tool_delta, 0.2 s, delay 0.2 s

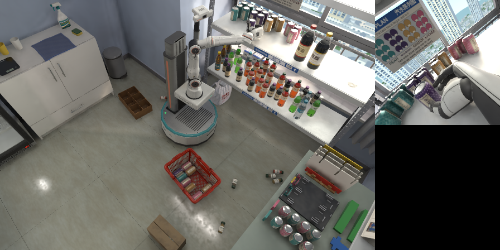R 577 1188 1922, -11 33 94, 99 1 11, 42, tips 22 34 176, 34 98 177, 9 98 177, -15 57 94, -30 55 84. Base. Camera 2333, 0 81 59, 100 -1 0

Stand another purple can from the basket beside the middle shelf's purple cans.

R504499516498499500502t500499501i500502500m500501501r500500500l500500500
